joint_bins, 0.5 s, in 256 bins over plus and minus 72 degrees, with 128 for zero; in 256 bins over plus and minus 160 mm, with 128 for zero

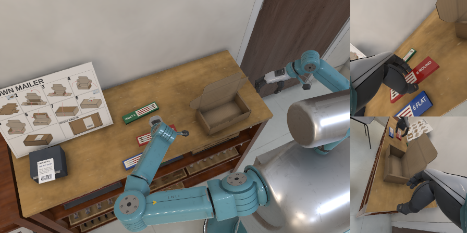R joints 45 46 -29 118 72 -81 -11, 462 -188 921, 0 0 -100, 52 85 0, 62, tips 15 8 124, 21 86 125, 4 86 126. L joints 59 75 -65 123 44 -59 55, 477 327 873, 0 0 -100, -100 2 0, 36, tips 15 -19 124, 21 -70 125, 4 -71 125. Torso joints 265. Base. Camera -40 516 1964, 45 -23 -87, -40 -91 3

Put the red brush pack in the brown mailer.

128 128 128 128 128 128 128 166 128 128 128 128 128 128 128 128 128 132 96 126 148 112 83 154 57 128 128 128 128 128 128 128 128 128 129 128 128 128
